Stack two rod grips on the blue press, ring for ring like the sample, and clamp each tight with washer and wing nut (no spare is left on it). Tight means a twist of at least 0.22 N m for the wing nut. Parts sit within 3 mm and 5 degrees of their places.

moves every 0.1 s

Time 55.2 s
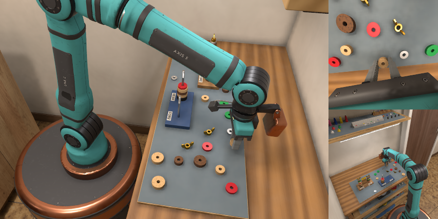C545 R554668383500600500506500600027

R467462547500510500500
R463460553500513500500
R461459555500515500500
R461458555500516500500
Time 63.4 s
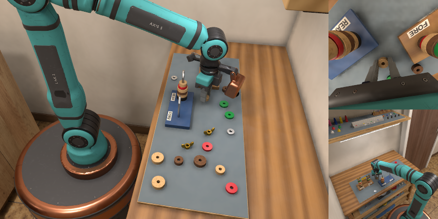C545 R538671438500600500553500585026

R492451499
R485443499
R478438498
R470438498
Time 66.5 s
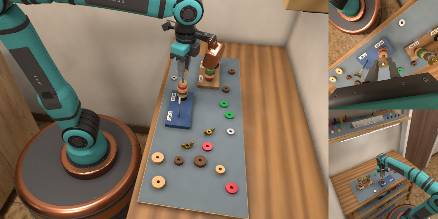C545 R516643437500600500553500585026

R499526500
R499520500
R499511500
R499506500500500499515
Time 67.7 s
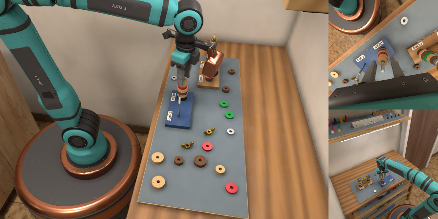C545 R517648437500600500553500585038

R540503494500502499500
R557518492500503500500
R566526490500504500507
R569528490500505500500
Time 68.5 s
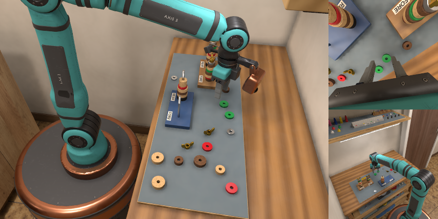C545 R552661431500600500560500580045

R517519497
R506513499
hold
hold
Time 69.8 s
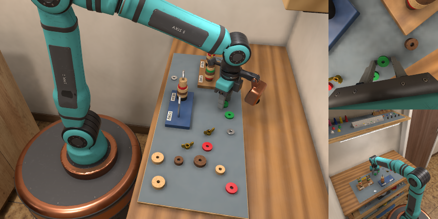C545 R555673431500600500560500580045

hold
hold
R500499500500500500479
hold
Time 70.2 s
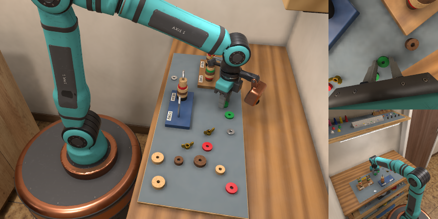C545 R555673431500600500560500580031

hold
R499499500
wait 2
R496489500500500500490
R491478501500501500500
R479464503
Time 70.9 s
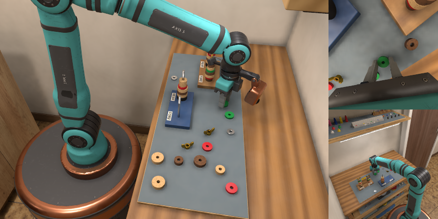C545 R554671431500600500560500580031

R466455505500502500500
R455448506500503500500
R449445507500504500500
R446443507500504501500
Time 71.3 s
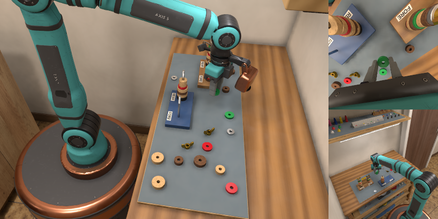C545 R543657433501600500562499578031

R446442508500504501500
R446442508500503501500
R447445508500503500500
R452458507500503500500
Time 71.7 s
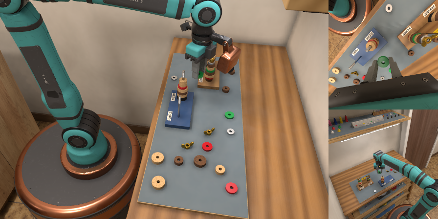C545 R527640435500600500565500576031

R459473506
R472492504
R484504502
R493508501
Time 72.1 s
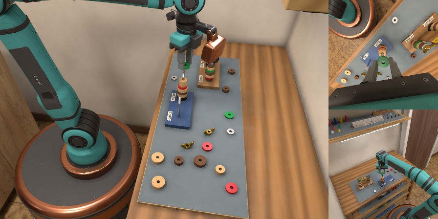C545 R516634437501600500567500574031

hold
hold
hold
hold
R499500500
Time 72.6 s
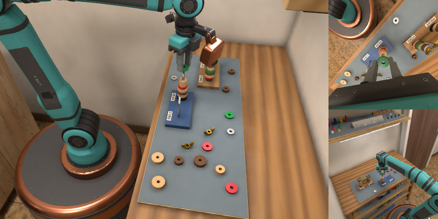C545 R516636437500600500567500574031

R499501500
R499503500
R499505500
R499506500
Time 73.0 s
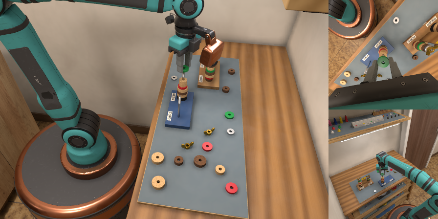C545 R516637437500600500567500574031

R499506500
hold
hold
hold
hold
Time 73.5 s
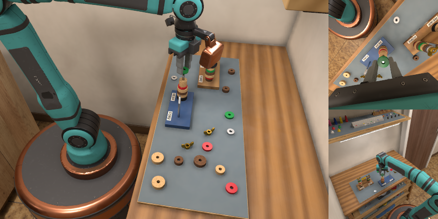C545 R516639437500600500567500574031

R499506500
R499512500
R499519500
R499522500
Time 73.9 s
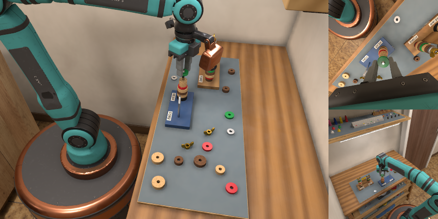C545 R516642437500600500567500574031

R499518500
R499514500
hold
R499504500500500500515
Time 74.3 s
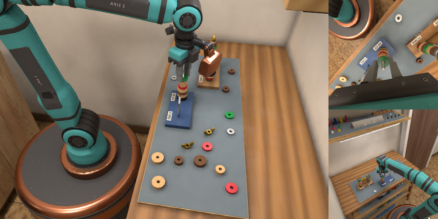C545 R516647437500600500567500574031

R499501500500500500512
hold
hold
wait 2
R499490500
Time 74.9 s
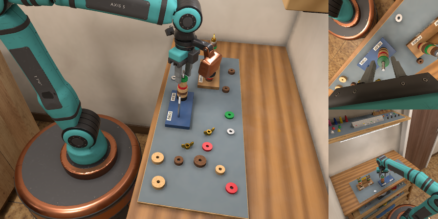C545 R516647437500600500567500574043

R500479501
R504464504
R511453509
R523454519
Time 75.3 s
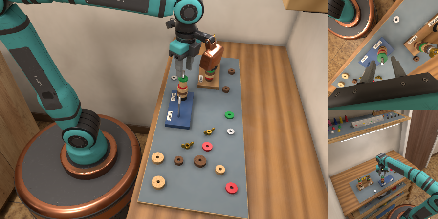C545 R517639437500600500567500575043

R535460529500500500497
R545476537500500500507
R552490542
R554503544
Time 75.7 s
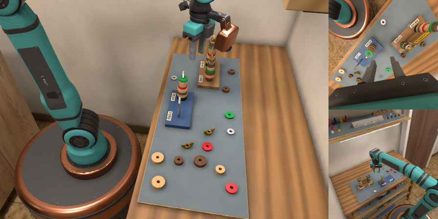C545 R529629447500600500567500574040

R555510545
R554515544
R554518544
R553521543
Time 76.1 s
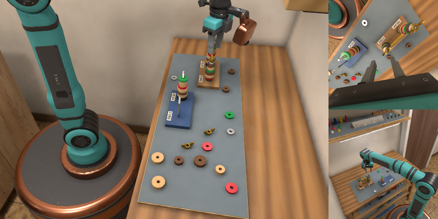C545 R546633460500600499567500574040

R551526542
R548532540
R545539537
R538547531
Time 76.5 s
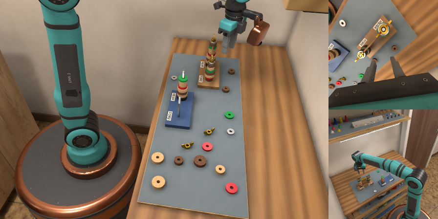C545 R562642473500600499567500574040

R530552524
R520552516
R511548509
R505538504
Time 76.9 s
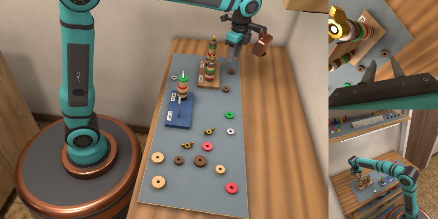C545 R570658480500600500567500574040

R501527501
R500515500
hold
hold
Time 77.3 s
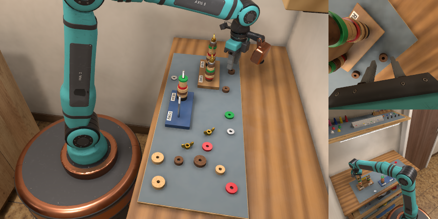C545 R571666480500600500567500574040

hold
R499499499
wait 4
R499499498
hold
hold
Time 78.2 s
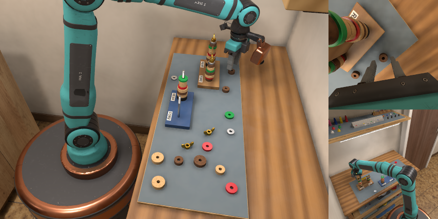C545 R571666480500600500567500574040

R499507499
R499514499
R499519499
R499519499
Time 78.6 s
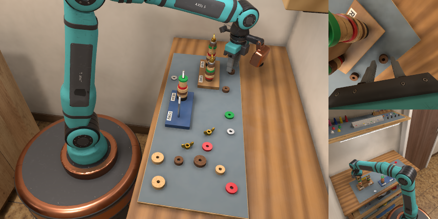C545 R571669480500600500567500574040

R499514499
hold
hold
R499501500
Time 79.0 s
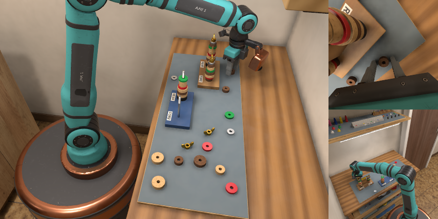C545 R571673480500600500567500574040

R499500500500500500479
hold
hold
hold
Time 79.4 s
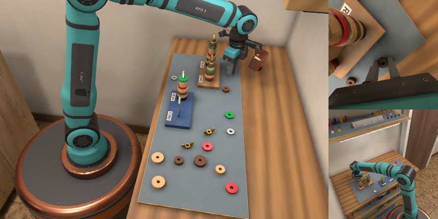C545 R571673480500600500567500574025

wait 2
R499487499500500500490
R499475499
R496456497
R493442494
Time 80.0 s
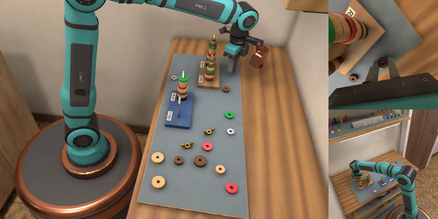C545 R570668480500600500567500574025

R486433488
R478430483
R468435475
R460441469
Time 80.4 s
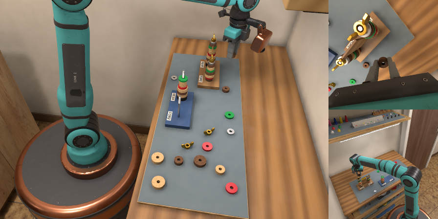C545 R565648476500600500567500575025

R452452462
R446462457
R442472454
R440479452
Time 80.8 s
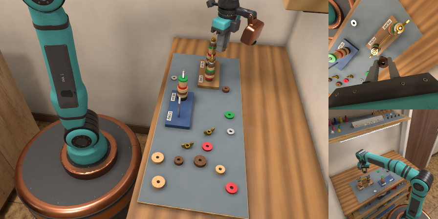C545 R550635463500600500567500574025

R439485452
R438488451
R438489451
R439491453
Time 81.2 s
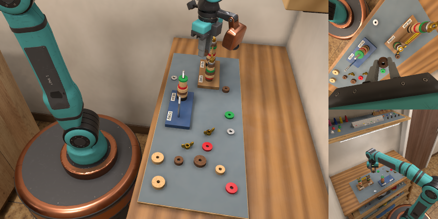C545 R532631449500600500567499574025

R447500459
R457509467
R472517478
R485519488
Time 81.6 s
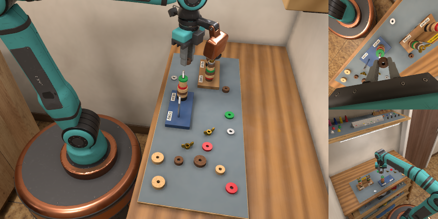C545 R517632437500600500567500574025

R493514495
hold
hold
hold
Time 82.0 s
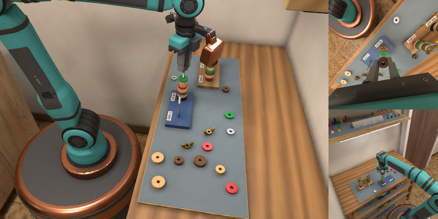C545 R516636436500600500567500574025

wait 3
R499499501
hold
hold
R499501501
R500502501
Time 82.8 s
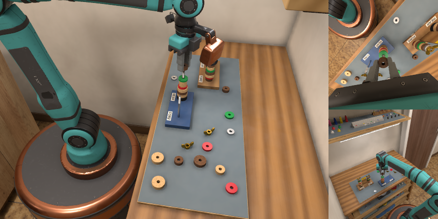C545 R516636436500600500567500574025

R500504501
R500506501
R499507501
R499506500
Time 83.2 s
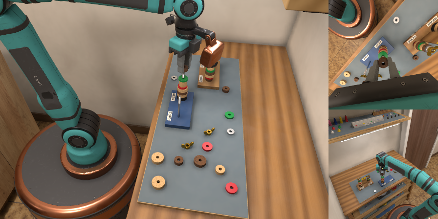C545 R516638437500600500567500574025

hold
R499501500
hold
hold
R499508500
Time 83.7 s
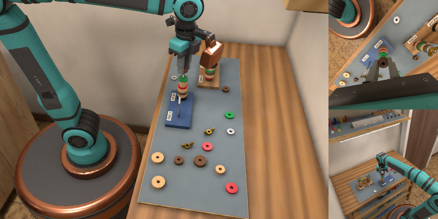C545 R516639437500600500567500574025

R499516500
R499520500
R499517500
R499511500
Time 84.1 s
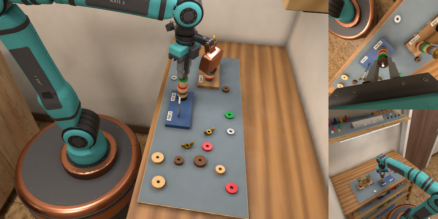C545 R516644437500600500567500574025

R499506500500500500514
R499502500500500500513
hold
hold
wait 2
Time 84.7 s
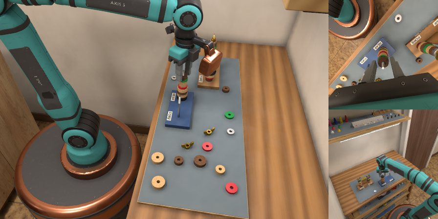C545 R516646437500600500567500574038

R499489500
R500477501501499501500
R507461503503496503500
R516454506505492505500
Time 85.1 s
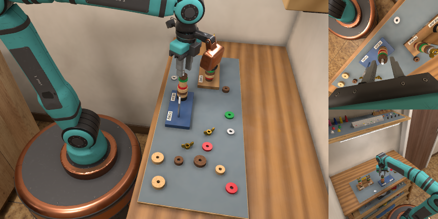C545 R517639437499600501565500576038

R533467511506487508500
R547489516508484511505
R555515519508482513500
R557533520509481514500
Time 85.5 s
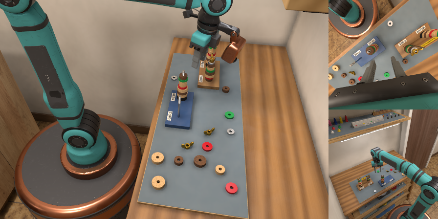C545 R531635442487599508552501585043

R555543519508480515497
R552547518507480515500
R552548518506481515500
R550548518505483514500
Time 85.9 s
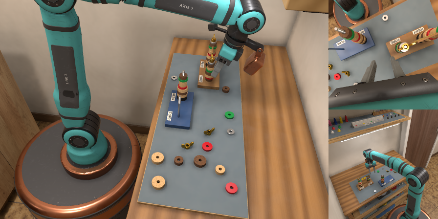C545 R547649447469595510533501594040

R544544516504486511500
R536539512503489509500
R523532508502493505500
R512524504
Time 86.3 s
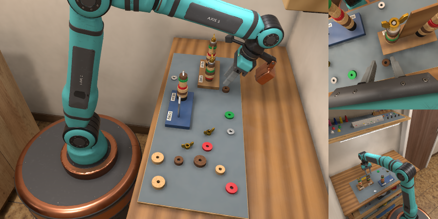C545 R558662451459591509522501598040

R504515502
hold
hold
hold
hold
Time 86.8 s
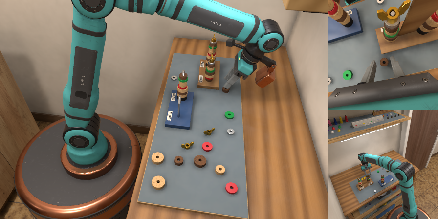C545 R559665451459591509521500598040

R499507499
R499515499
R499520499
R500519500
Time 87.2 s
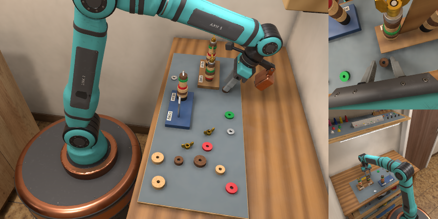C545 R559669451459591509521500598040

R499514500
R499508500
hold
hold
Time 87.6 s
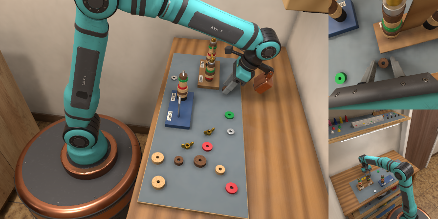C545 R559672451459591509521500598040

hold
R499500499500500500479
hold
hold
R499499500
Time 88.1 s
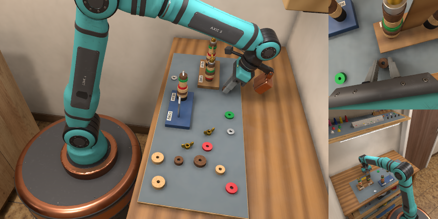C545 R559672451459591509521500598027

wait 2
R499489499500500500490
R497479497
R488468490
R476462481
